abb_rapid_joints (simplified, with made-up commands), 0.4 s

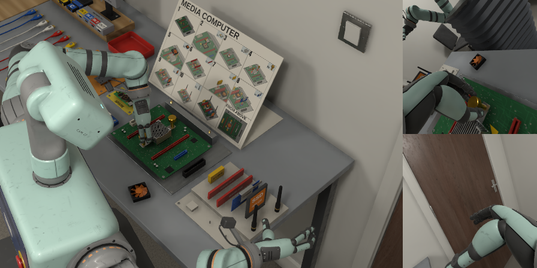R joints 1 14 -12 143 11 -72 111, 440 -176 257, 72 60 -34, 67 -74 11, 81, tips 13 -10 103, 18 89 104, 3 90 105. L joints 17 76 -30 94 138 -86 -69, 349 386 63, 0 1 -100, 15 99 1, 21, tips 13 -21 105, 18 -55 105, 3 -55 106. Torso joints 290. Base. Camera -85 -733 1306, 34 61 -72, 88 -48 1
T_ROB_R: MoveAbsJ [0.6,13.5,-11.9,143.5,10.8,-71.9,111.2], v10, fine, tool0;
T_ROB_R: g_MoveTo 80.6;
T_ROB_R: Set_thumb [12.6,-10.3,103.3];
T_ROB_R: Set_index [17.8,89.0,104.3];
T_ROB_R: Set_middle [3.4,89.6,105.3];
T_ROB_L: MoveAbsJ [16.7,76.3,-29.8,93.9,138.3,-86.2,-69.0], v10, fine, tool0;
T_ROB_L: g_MoveTo 21.1;
T_ROB_L: Set_thumb [13.1,-21.3,105.0];
T_ROB_L: Set_index [18.3,-54.9,105.4];
T_ROB_L: Set_middle [3.1,-55.2,105.7];
Set_torso [289.8];
Set_base [0.0,0.0,0.0];

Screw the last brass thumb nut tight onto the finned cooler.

T_ROB_R: MoveAbsJ [0.8,13.5,-11.8,143.3,10.9,-72.0,111.2], v10, fine, tool0;
T_ROB_L: MoveAbsJ [-0.7,87.7,-25.5,109.9,115.9,-37.1,-38.5], v200, fine, tool0;
T_ROB_L: g_MoveTo 28.1;
T_ROB_L: Set_thumb [13.2,-19.2,105.0];
T_ROB_L: Set_index [18.3,-58.9,105.4];
T_ROB_L: Set_middle [3.1,-59.2,105.7];
Set_base [0.0,0.1,0.0];
